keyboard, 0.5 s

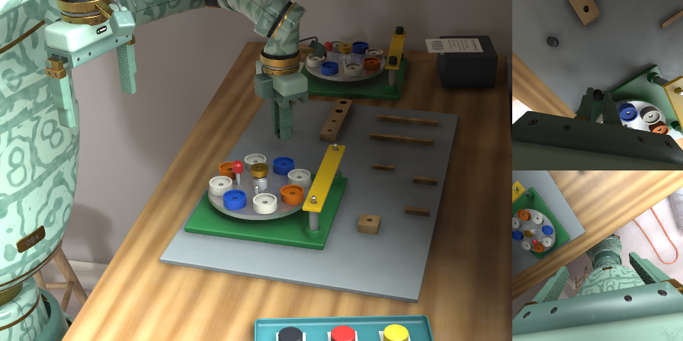R -233 500 1051, 0 100 0, -57 0 -82, 110. L 20 714 1351, 0 100 0, 43 0 -90, 17. Base. Camera 794, -2 51 86, 100 4 0

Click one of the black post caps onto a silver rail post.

L> d18 r28 s106 x8
